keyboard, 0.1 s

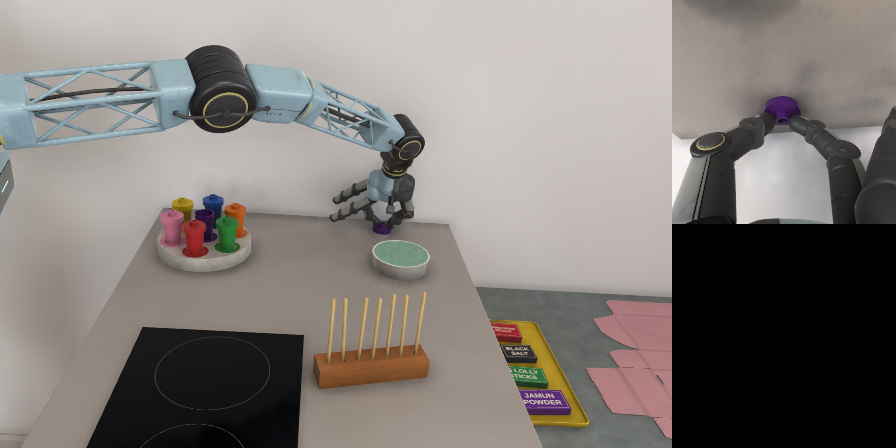R 167 653 1422, -3 91 41, -99 -7 9, 17, tips 0 -24 176, 30 123 158, 0 16 179, -30 124 157. Camera 687, 3 43 90, 100 -7 0

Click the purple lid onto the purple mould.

> a1 r5 x16 thumb 0 3 0 index 0 -3 3 middle 0 -5 -1 ring 0 -4 3
